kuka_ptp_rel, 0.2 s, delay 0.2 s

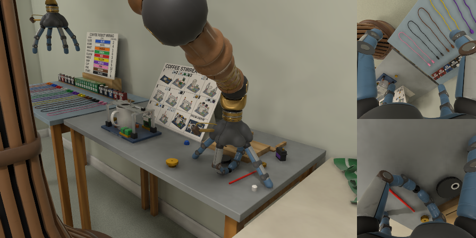R joints 97 62 -126 103 52 -66 20, 419 -508 -1, 0 0 -100, 100 6 0, 14, tips 0 -17 161, 138 0 164, 0 17 161, -139 0 164. L joints 107 107 -115 135 85 -61 -64, 334 547 324, 0 0 -100, 0 100 0, 195, tips 0 108 179, 110 0 178, 0 -108 179, -110 0 179. Torso joints 522. Base. Camera -281 -1000 452, 66 68 -31, 72 -69 1

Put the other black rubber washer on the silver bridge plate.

R: PTP_REL {A1 0.36, A2 0.86, A3 0.54, A4 1.74, A5 0.47, A6 -1.04, A7 0.46}
R: GRIP(10.7)
L: PTP_REL {A1 0.05, A2 -0.01, A3 -0.02, A4 0.00, A5 -0.01, A6 0.02, A7 -0.05}
L: GRIP(182.4)
L: SET_thumb({thumb_x 0.0, thumb_y -11.9, thumb_z 0.6})
L: SET_index({index_x -8.6, index_y 0.0, index_z -0.2})
L: SET_middle({middle_x 0.0, middle_y 8.6, middle_z 0.1})
L: SET_ring({ring_x 8.6, ring_y 0.0, ring_z -0.2})
